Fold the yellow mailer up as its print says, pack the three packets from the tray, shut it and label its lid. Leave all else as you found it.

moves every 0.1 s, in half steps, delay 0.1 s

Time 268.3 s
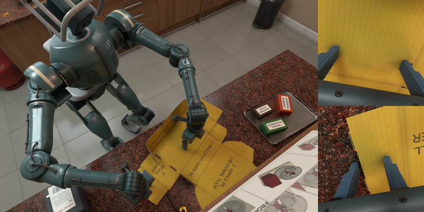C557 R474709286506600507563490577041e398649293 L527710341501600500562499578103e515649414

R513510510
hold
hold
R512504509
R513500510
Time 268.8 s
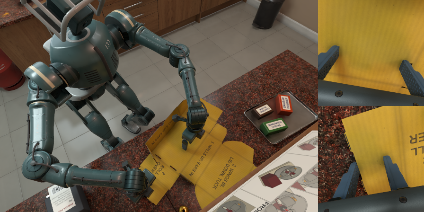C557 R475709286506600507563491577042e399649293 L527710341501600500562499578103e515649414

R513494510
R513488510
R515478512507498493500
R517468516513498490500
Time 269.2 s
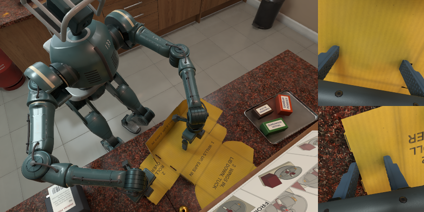C557 R475708287505600507563491577043e399649293 L527710341501600500562499578103e515649414

R523462521514498489507
R527460525514500489500
R532464532513500490500e507486500
R533474534513498490500
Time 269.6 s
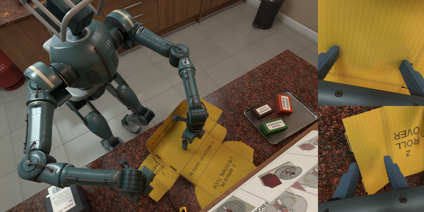C557 R477699289511599513562483576043e398647293 L527710341501600500562499578103e515649414

R523488521
hold
hold
hold
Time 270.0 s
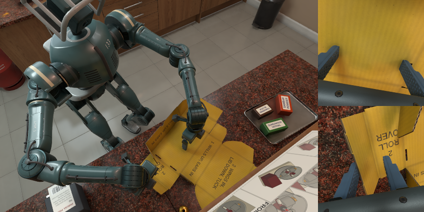C557 R481695293516597518561476576041e399645293 L527710341501600500562499578103e515649414

R489510479504500500500
R473518460507500496500
R468542452509500495500
R472564458509500495500
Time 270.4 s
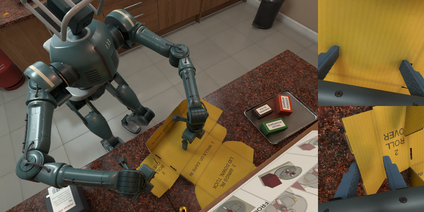C557 R477696290517596520560474575041e395646292 L527710341501600500562499578103e515649414

R485558476509500495500
R500534493507500496500
R517512513
R526496526502500499500
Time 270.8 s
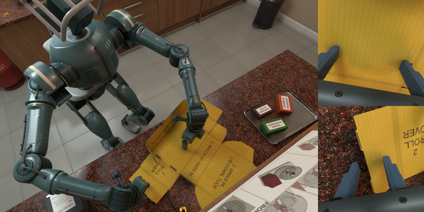C557 R474706285521594526559467574040e392652292 L527710341501600500562499578103e515649414

R528458530e512480500
R528424527e518460498
R534412536504500500500
R540414541505500497497
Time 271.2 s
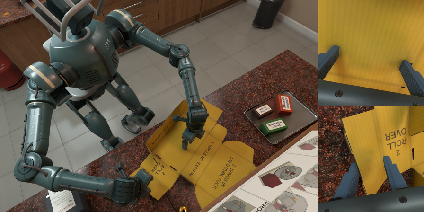C557 R478697290522594526559466574041e394647292 L527710341501600500562499578103e515649414

R547424549509500495500
R552434557514500492494
R560452567516500488500
R564470573516500488494
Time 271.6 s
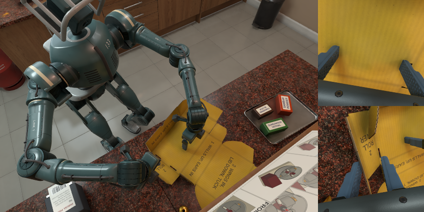C557 R487679301526591532557459571032e400642293 L527710341501600500562499578103e515649414

R569490577516500488500e536506513
R568504576518500487500e539510514
R560518567515500491500
R544524545509500495506
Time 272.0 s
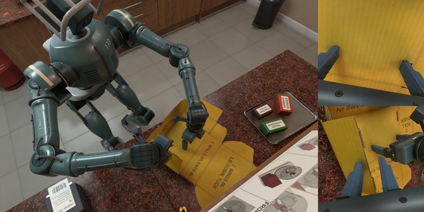C557 R502675320535583543552445565026e411644297 L527710341501600500562499578103e515649414

R513508494498500504500
R482488441487500510513
R472488412482500513500
R478504408482500516508
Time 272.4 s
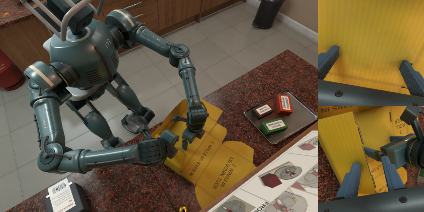C557 R503675319533585541553447567040e412643298 L527710341501600500562499578103e515649414

R491514409483500515500
R500522408483500515507 L501536497499500503495
R514530409483500515500 L501498497496502500500
R523528420482500513509 L502456499494502499489
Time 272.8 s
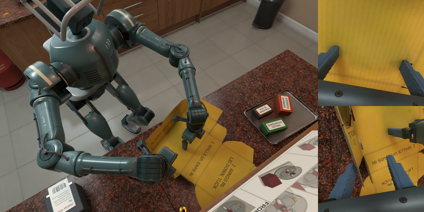C557 R500677297523593528558464573055e419639301 L527710341501600500562499578103e515649415

R522494468482500513500 L503412501492500498500
R519460519482500513509 L501394509491500496481
R522476559482500513500e525468522 L504406530492500495500e523450545
R524514581484500512509 L509422553493500497492
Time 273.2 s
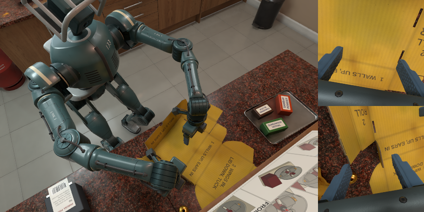C557 R505674293513598517561479576073e428633308 L528693342503600495563502578085e520639421

R522532590486500511500 L508440575493500497500
R523534591486500511509 L505460588493502497493
R520540586486500511500 L493480596493502497500
R518552578486500511508 L483494598494500499494
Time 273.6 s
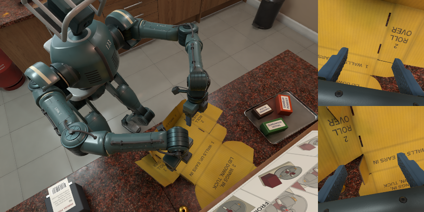C557 R510681312504600505562494578090e434634313 L529681359506599489564504577072e527636442

R509572553 L474502598496500498500e513500602
R503590528498500501507 L468508597496500498494
R496602509e498546497 L464508595496500498500
R497598507e500542500 L464512595496500498493
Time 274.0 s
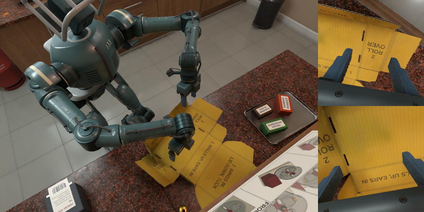C557 R512694322500600500563500578105e437640315 L524681377508599485564506577060e529636459

R497568502 L468526590493500497500
R498536501 L472544576493500497494
R499520498 L480570548493500497500
R500520500 L491592512493500497493
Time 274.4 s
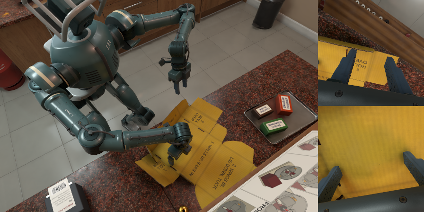C557 R511709323500600500563500578105e437647315 L516688398512597480564508576047e525641483

R500530500 L509596480496500498500e502534492
R500536500 L521582461496500498500e507528470
R499538498 L518550468e507514477
Le503504493
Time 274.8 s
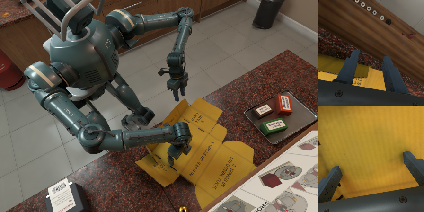C557 R511709323500600499563500578105e437647316 L517706394514596476564510576040e526647479

hold
L503500498500500500500
L509500495
L533488485
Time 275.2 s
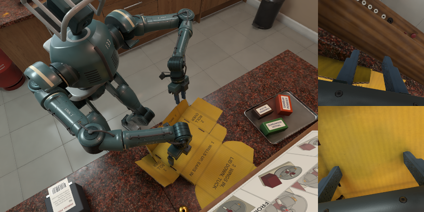C557 R511709323500600499563500578105e437647316 L518706393514596476564510576040e526647479

L559478471497502499500
L563478457
L554482446
L533486435
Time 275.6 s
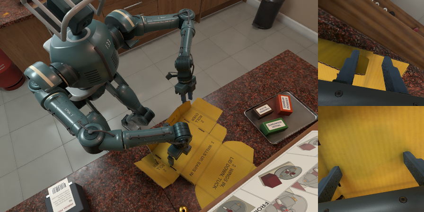C557 R511709323500600499563500578105e437647316 L527703388514596474565510575039e527646476

L512490427
L488494427
L471498433
L460504450501500502500e500498446
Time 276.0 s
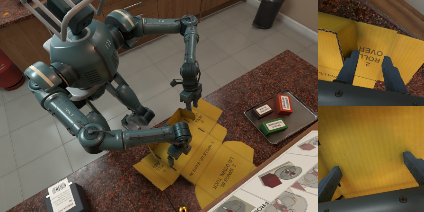C557 R511709323500600499563500578105e437647316 L530700374514596475565510575039e529646462

L463506471502500503500e499496463
L499502503506500506500e501492497
L536500532508500509500
L548502555509500511500
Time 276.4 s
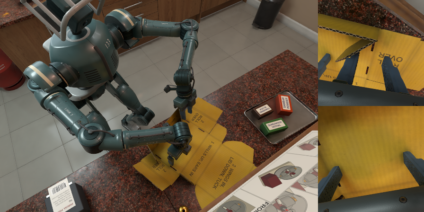C557 R511709323500600499563500578105e437647316 L524699368512596476565510575040e529645455

L541508559507500512500
L556510534505500509500
L577508495506500506500
L583510463505500504500
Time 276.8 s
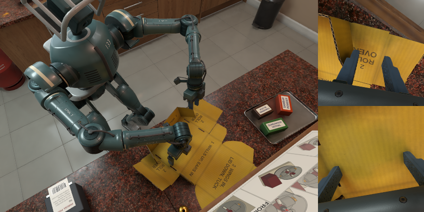C557 R511709323500600499563500578105e437647316 L536700378505598482564511576040e529646461

L581514445505500504500
L575518435505500504500
L569522429e485502399
L561526432501500502500e478502399
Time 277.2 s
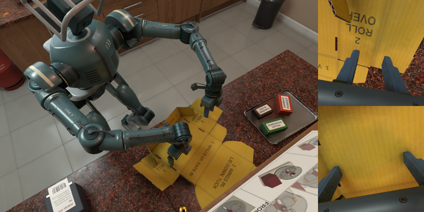C557 R511709323500600499563500578105e437647316 L551702369502599485564511576040e528647448

L553526441501500502500
L538534455
L519544474
L503542486502500499500
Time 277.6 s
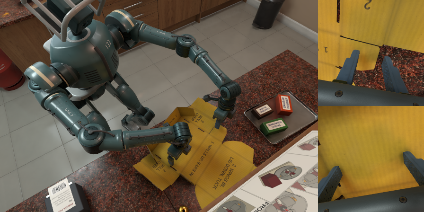C557 R511709323500600499563500578105e437647316 L562708356500599486564511576040e521650426

L496524486
L490516480
R500538500 L485516476
L485516476
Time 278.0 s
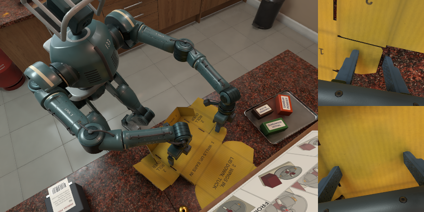C557 R511709323501600499563500578105e437647316 L562710356501599488563509577042e520650424

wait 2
L491514485
hold
L490508483
L488500481494502501500
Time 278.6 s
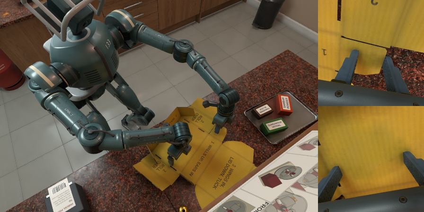C557 R511709323501600499563500578105e437647316 L561710354502599488563508577042e520650423

L488486481490502504500
L487472480486504508507
L484466474486504511500
L494464487490500511500
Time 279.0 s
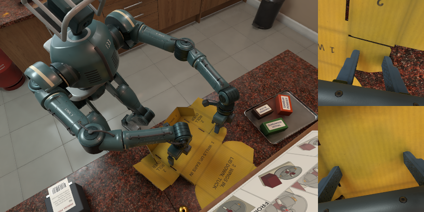C557 R511709323500600499563500578105e437647316 L559707352500599483564513576040e521649425

L491466485490502511500
L490472483491502508500
L493484485
L499494491
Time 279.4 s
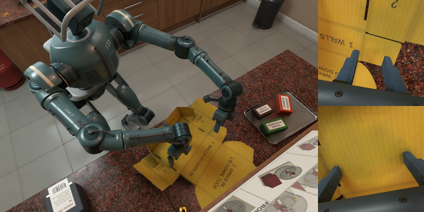C557 R511709323500600499563500578105e437647316 L557699349493597476564523573040e522647426

L501502494499500503500
hold
hold
L526512526509498495500
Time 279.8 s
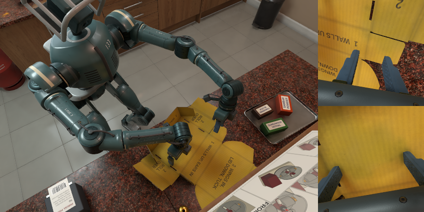C557 R511709323500600499563500578105e437647316 L557698348492596474563525573040e521647425

L545522550515498491500e508490516
L537544541517498490500
L517562516514498492500
L503566501510498496500
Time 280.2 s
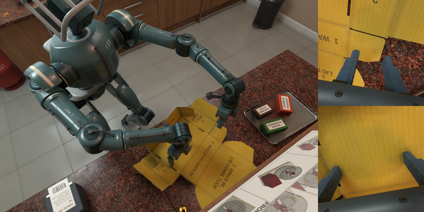C557 R511709323500600499563500578105e437647316 L563701356498598482564515576040e522646427

L502550496
L496530490
L492516484
L487516480
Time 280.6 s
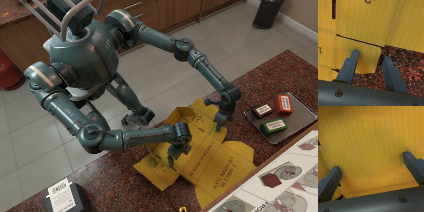C557 R511709323501600499563500578105e437647316 L563710356501599487563510577041e521650425

L485516476
L485516479
L488516481
hold
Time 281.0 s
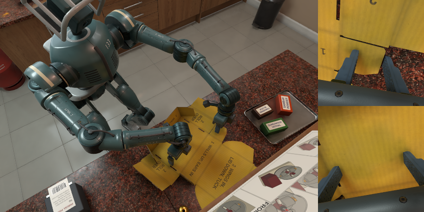C557 R511709323501600499563500578105e437647316 L562710355502599488563508577042e520650423

hold
L491508485
L490498483
L490484483491502508500
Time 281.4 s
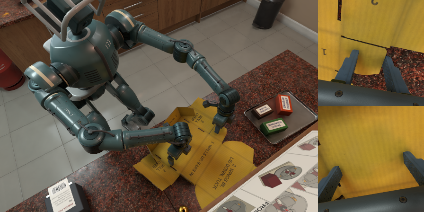C557 R511709323500600499563500578105e437647316 L561710354502599489563508577042e520650423

L487470480486504511500
L483462475484504512500
L479462470486504511507
L476468468487504513500
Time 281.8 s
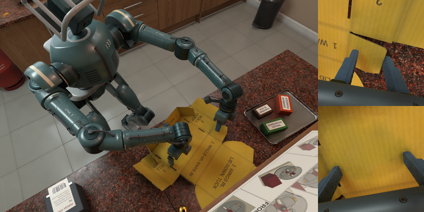C557 R511709323500600499563500578105e437647316 L561703353497598482563516576043e521648425

L476478468488502512500
L480492472
L485506479494502506500
hold
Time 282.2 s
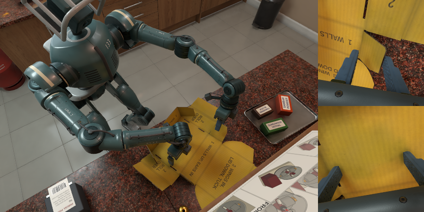C557 R511709323501600499563500578105e437647316 L558697351493597478562521575042e521646425

hold
L505526504491502508500
L521540522488502512500
L526558526487502513500
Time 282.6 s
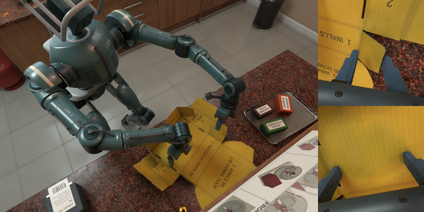C557 R511709323501600499563500578105e437647316 L560699352491596474563525574040e522647427

L519558519487502510500
L506540501
L493514485499500503500
L487488480e498484489
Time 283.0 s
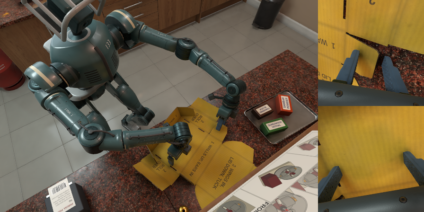C557 R511709323500600499563500578105e437647316 L562708355485594468562534571040e523653430

L490474483
L484460474
L474456462499500503500
L464458449496500505500
